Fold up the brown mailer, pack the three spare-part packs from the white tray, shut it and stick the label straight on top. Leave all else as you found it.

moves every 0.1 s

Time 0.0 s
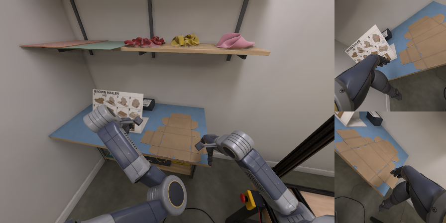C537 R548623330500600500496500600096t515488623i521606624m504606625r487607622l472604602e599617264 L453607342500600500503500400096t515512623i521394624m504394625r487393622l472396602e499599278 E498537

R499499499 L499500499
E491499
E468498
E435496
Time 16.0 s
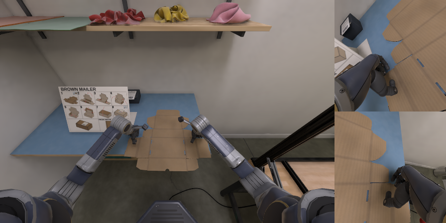C545 R543656345488597480550523584020t516522606i517569609m506543574r490540566l478539560e584621273 L452656344500597476499476403021t517479607i517430608m506456574r490460566l478461560e410620267 E500545

R506490504i500502499 L501490504i500499500
L501497500500500500500
Ri500502499
hold
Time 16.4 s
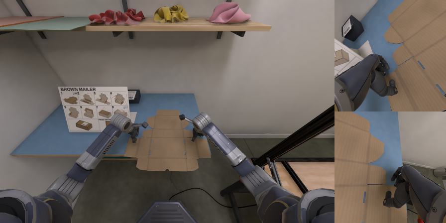C545 R544654345488597479549524584021t516522606i517571607m506543574r490540566l478539560e585619274 L452654344500597476499476403021t517479607i517429608m506456574r490460566l478461560e409619269 E500545

Ri500501500
hold
L500501499
hold
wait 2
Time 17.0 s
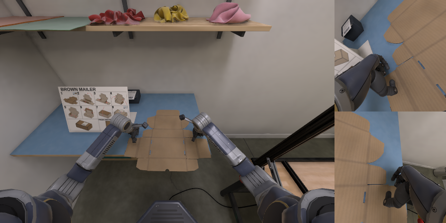C545 R544655345488597479549524584021t516522606i517572607m506543574r490540566l478539560e585619274 L452655344500597476499476403021t517479607i517428608m506456574r490460566l478461560e409619268 E500545

R503498502501492501500 L509497496503504504500t499507502i499492502
R505497504501484501500 L518495493506508507500t498512510i498484514
R507497505501481500500e512493498 L521495491507509508500t499518516i499480517e502499504
R507497506501481500500e513492499 L521496490506509509500t499524514i500479511e501498506
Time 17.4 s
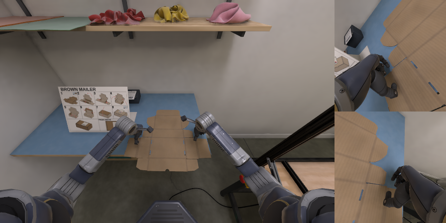C545 R546654347492597478532523592021t516522606i517572607m506543574r490540566l478539560e588618273 L458654342490598483492482402041t516490617i515412622m506456574r490460566l478461560e410620269 E500545

R507496506501482501500 L521495491506509509500t500521506i501485503e503498507
R506496505501482501500 L521495491506509508500i500489499e504499508
R506497505501482501500 L520496491507509508500t500506499
R506497505501481501500 L520496491507508508500
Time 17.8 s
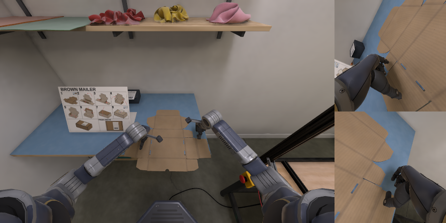C545 R549653350497597478505522597021t516522606i517572607m506543574r490540566l478539560e593615272 L466652339475597495480490403071t516511623i515395624m506456574r490460566l478461560e411619272 E500545

R507496505502481501500 L521496490506508508500
R507497505502482501500 L520496491506509509500
R506497505501482500500 L520496491506509509500
R506496506501482500500 L519496491506509508500
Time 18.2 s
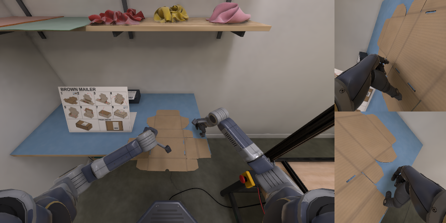C545 R552651352503598480478520595021t516522606i517572607m506543574r490540566l478539560e596613272 L475650336463593508468496405072t515513623i515396624m506456574r490460566l478461560e415618276 E500545

R506496505501482501500e508490504 L519496491506509508500
R506496505502481501500e508490504 L519496490507509508500
R506497505501481501500 L520496490507509508500
R507497505501482501500 L520496491506509509500e512494516
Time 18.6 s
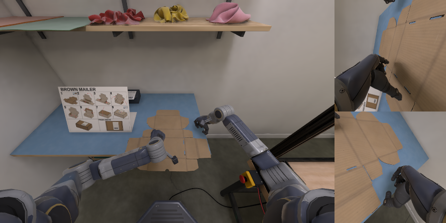C545 R555650355507598483451519585021t516522606i517572607m506543574r490540566l478539560e599609274 L483648332454586523456500410072t515513623i515396624m506456574r490460566l478461560e419617281 E500545

R506496505501482500500 L519497491506509509500e513494517
R506496504501481500500 L519497490506509508500
R506496504501481501500 L519497490506509508500
R506496505502482501500 L518496491507509508500
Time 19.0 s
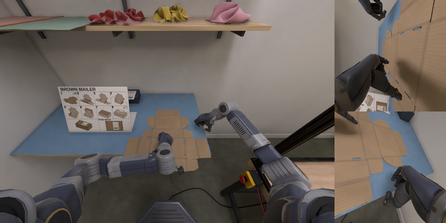C545 R558648358510599486429517569021t516522606i517572607m506543574r490540566l478539560e600605277 L492646329448577538443502418072t515513623i515396624m506456574r490460566l478461560e426615288 E500545

R506497505502482501500 L518497491507509508500
R506497504501481500500 L519498491506509508500
R506496505501481500500 L518500491506508508500
R506496505501482501500 L516504491506508508500
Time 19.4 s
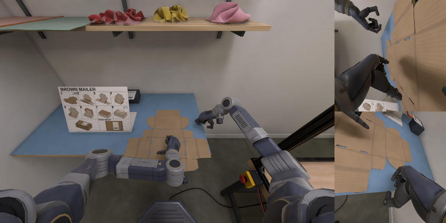C545 R561647361513599492413515546021t516522606i517572607m506543574r490540566l478539560e599601282 L500645326445565552433502426072t515513623i515396624m506456574r490460566l478461560e433614292 E500545

R506496505501482501500 L515510492505507507500
R505497504501483500500e497487514 L512514494504506505500e512498503
R503498502501489500500 L506510496502504503500
L501503498
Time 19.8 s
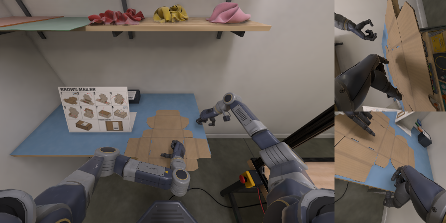C545 R563647363513599496404514525021t516522606i517572607m506543574r490540566l478539560e598597287 L505649324445557560426500432072t516513623i515396624m506456574r490460566l478461560e438614293 E500545

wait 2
L499500499
hold
R499499498
hold
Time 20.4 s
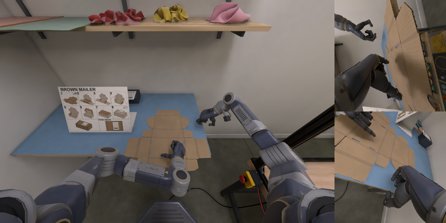C545 R563647363513599497404514525021t516522606i517572607m506543574r490540566l478539560e598597287 L505650324445557560426500432072t515513623i515396624m506456574r490460566l478461560e438614293 E500545

hold
hold
Rt502516503i504493504m499498491r500498493l501498495
Rt501523502
Rt503528495i503492503m500498492r500498494
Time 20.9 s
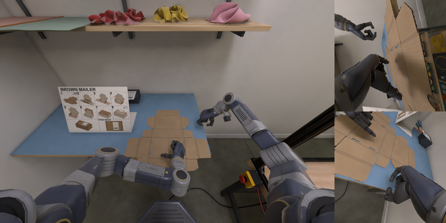C545 R563647362513599497404514525001t517538609i520566611m505542566r490538560l479538555e598597286 L505650324445557560426500432072t515513623i515396624m506456574r490460566l478461560e438614293 E500545

Rt504530489i501513504m500498497
Rt506528486i501515504
Rt506526483i501516504
Rt506522482i502516501
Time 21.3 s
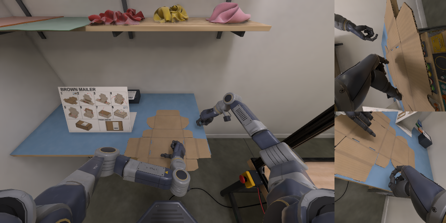C545 R563647362513599497404514525000t524569595i522582616m505541564r490537559l479537554e598597287 L505650324445557560426500432072t515513623i515396624m506456574r490460566l478461560e438614293 E500545

Rt504517487i502516500m500499500
Rt502512493i502517499
Rt500506499i501517498
Ri501517496
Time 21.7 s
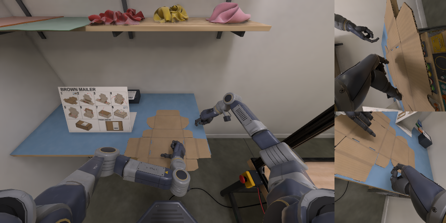C545 R563647362513599497404514525000t526583587i524604615m505540564r490537559l479537554e598597287 L505650324445557560426500432072t515513623i515396624m506456574r490460566l478461560e438614293 E500545

Ri501517495
Ri501516493 L499501499
Ri501513494 L497509500
Ri501509496 L496518501500501500500
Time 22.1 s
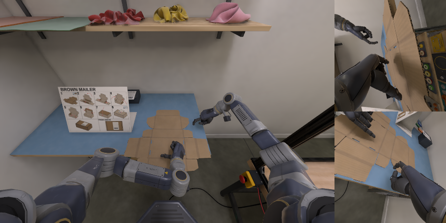C545 R563647362513599497404514525000t526583587i525624607m505540564r490537559l479537554e598597287 L504653324445557560426500432072t515513623i515396624m506456574r490460566l478461560e438614293 E500545

Ri500506498 L497517501
R499500499i500505499 L498512500501501499500
R498507499500498500500i500505498 L498505498505501495500
R497514498500497500500i500505498 L498499497509501490500
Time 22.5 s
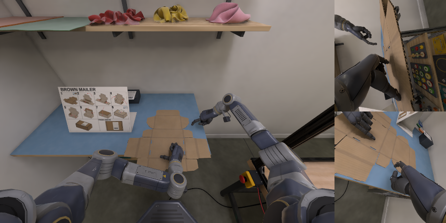C545 R563649363513599497404514523000t526583587i525631605m505540564r490537559l479537554e598598287 L504657324448557564425507434072t512513623i515396624m506456574r490460566l478461560e436616291 E500545

R496517498500496501500i501505498 L498497496510502488500
R494517499501496502500i501504498 L497498496510503489500
R487515501501495505500i501505497 L497499497506502493500t506499501
R481511503501493509500i500505496 Lt507499501
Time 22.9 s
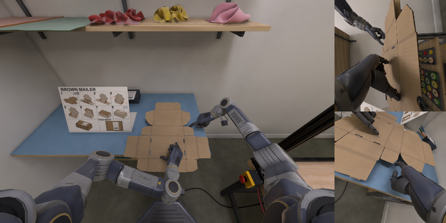C545 R560655363509600498402509518000t526583587i526636603m505540564r490537559l479537554e595601288 L504655323457556571425522437071t511512623i515396624m506456574r490460566l478461560e432616290 E500545

R477510504501492511500i500505497 L499501500501500498500t507499501
R476510503502492512500i500504497 L499501500t507499501
R476510503502493512500i500503497 Lt508499501
R479509503501493510500i500502498 L499501500500500500500t509499501
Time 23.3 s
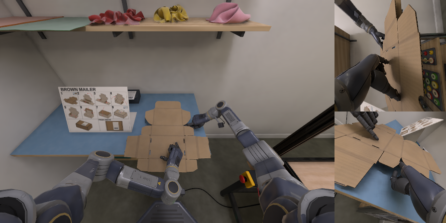C545 R548661365490599500401490505000t526583587i526642598m505540564r490537559l479537554e587603292 L504655323457556571426523437072t512513623i515396624m506456574r490460566l478461560e432616290 E500545

R486505500501496507500 L499502501497499504500t509499501
R494501496i501501499 L500503502493498508500t510499501
R497499494500500502500i502501498 L501505503491498510500e510499505
R497499493i504502497 L501506503490498511500i502498500
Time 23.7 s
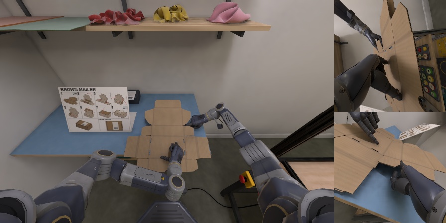C545 R546662364484599500401484503000t526583587i524642598m505540564r490537559l479537554e585604293 L504656324449557565425508434072t517513623i511396624m506456574r490460566l478461560e434616291 E500545

R497500492500499501500i507503496 L500507503489499511500i504498500
R496498491501498501500i509504494 L499507503490499510500i506498500
R494492486501497501500i511505494e509503490 L499506502493499507500i508498500
R493486480501496500500 Lt503498500
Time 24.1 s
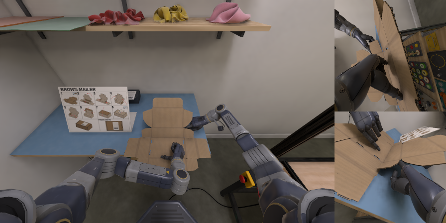C545 R545661361483598500402483502000t526583587i530644596m505540564r490537559l479537554e587606289 L505657325443557559425493434072t519513623i511396624m506456574r490460566l478461560e438615292 E500545

R494486476501494500500i503503497 Lt502497501i509497500
R495488474500494498500i497500500 Lt501497501i510496500
R498489474500497493500i492498503 Lt501498501i511496500
R500490475500500489500i492501498 Lt500498501i511496500
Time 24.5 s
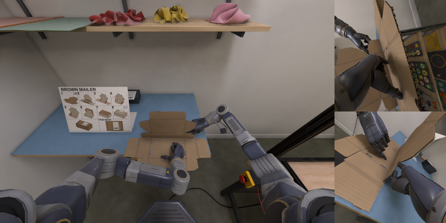C545 R544656350489599500401489497000t526583587i522643598m505540564r490537559l479537554e592609282 L505657325443557559425494434071t519512623i512395623m506456574r490460566l478461560e439615292 E500545

R500492476500502486500i497505493 Lt499498500i512497500
R500493477500503483500i506505494 Li512497500
R499495479500502482500t503499497i514504494e510496494 Lt499499500i513497500
R498497482500501484500t503497499i515504494e508494499 Lt499500500
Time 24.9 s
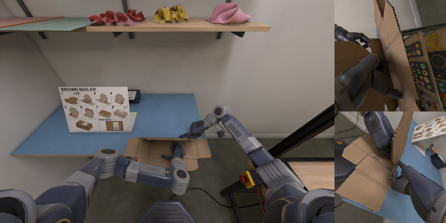C545 R545653342512599500401512503000t527583586i523647593m505540564r490537559l479537554e597609277 L505657325443557559426495433071t517510623i514394623m506456574r490460566l478461560e438615292 E500545

R498499488500500490500t501496501i514504494 Lt498502500i513497500
Rt499500500i514503493
Rt498503500i514501495
R499501496t498504500i514500497 Li513499500l501500500
